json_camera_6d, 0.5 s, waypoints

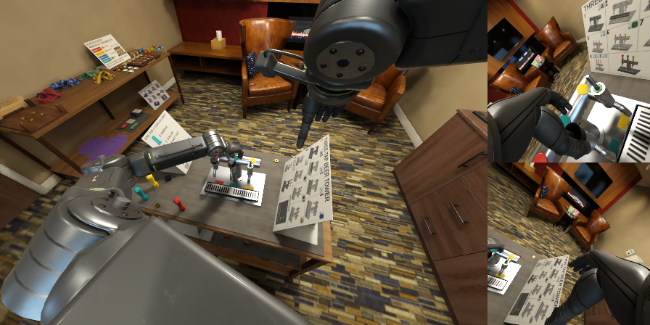R 127 -68 322, 0 64 77, 49 -67 56, 81, tips 13 -10 103, 18 89 104, 3 90 105, -11 90 102, -24 88 86. L -39 -6 739, 0 64 77, -61 61 -51, 57, tips 18 -3 104, 20 -72 105, 5 -72 105, -8 -34 55, -18 -33 50. Base. Camera 773, 0 -64 -77
{"right": {"position": [0.127, -0.068, 0.322], "rotation": [-0.870, -0.379, 0.317, 0.494, -0.667, 0.558], "gripper": 0.081, "thumb": [0.013, -0.010, 0.103], "index": [0.018, 0.089, 0.104], "middle": [0.003, 0.090, 0.105], "ring": [-0.011, 0.090, 0.102], "little": [-0.024, 0.088, 0.086]}, "left": {"position": [-0.039, -0.006, 0.739], "rotation": [0.796, 0.467, -0.385, -0.605, 0.615, -0.506], "gripper": 0.057, "thumb": [0.018, -0.003, 0.104], "index": [0.020, -0.072, 0.105], "middle": [0.005, -0.072, 0.105], "ring": [-0.008, -0.034, 0.055], "little": [-0.018, -0.033, 0.050]}, "base": [0.000, 0.000, 0.000]}

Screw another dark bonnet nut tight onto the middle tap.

{"right": {"position": [0.126, -0.069, 0.323], "rotation": [-0.870, -0.378, 0.318, 0.494, -0.667, 0.558], "gripper": 0.081, "thumb": [0.013, -0.010, 0.103], "index": [0.018, 0.089, 0.104], "middle": [0.003, 0.090, 0.105], "ring": [-0.011, 0.090, 0.102], "little": [-0.024, 0.088, 0.086]}, "left": {"position": [-0.052, 0.000, 0.731], "rotation": [0.793, 0.468, -0.389, -0.609, 0.612, -0.505], "gripper": 0.054, "thumb": [0.012, -0.006, 0.104], "index": [0.020, -0.072, 0.105], "middle": [0.005, -0.073, 0.105], "ring": [-0.009, -0.034, 0.055], "little": [-0.018, -0.033, 0.049]}, "base": [0.000, 0.000, 0.000]}
